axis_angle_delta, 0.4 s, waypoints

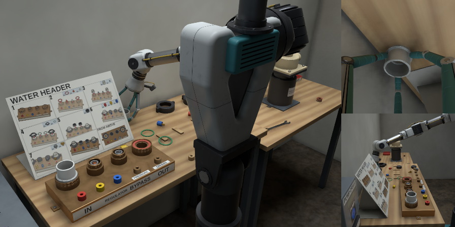R 766 -209 28, 25 25 -94, -53 85 8, 57, tips 0 -34 200, 31 18 200, -30 17 200. Base. Camera -439 560 787, 67 -58 -47, -65 -76 1

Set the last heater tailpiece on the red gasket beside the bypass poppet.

position: 0.0 0.0 1.1; gripper: 3.8; thumb: 0.0 1.7 -0.4; index: -2.3 -1.4 -0.6; middle: 2.2 -1.2 -0.6
base: 0.0 0.0 0.0
